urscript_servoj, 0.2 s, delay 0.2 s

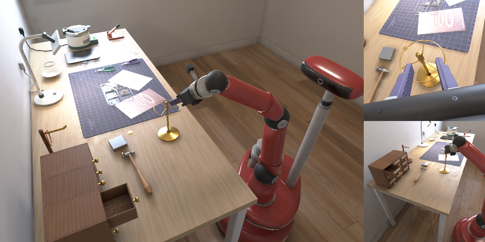R joints 33 0 -23 59 -36 85 42, 190 -424 210, -21 -74 -64, -96 28 0, 40. Torso joints 89. Camera 970 -105 822, -71 -27 -65, -35 94 -1
servoj([0.5719, -0.0023, -0.3988, 1.0323, -0.6327, 1.4831, 0.7250])
rq_move(162)
set_torso([0.089])

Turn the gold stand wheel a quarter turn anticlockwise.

servoj([0.5962, 0.0287, -0.4219, 1.0258, -0.5958, 1.4445, 0.7079])
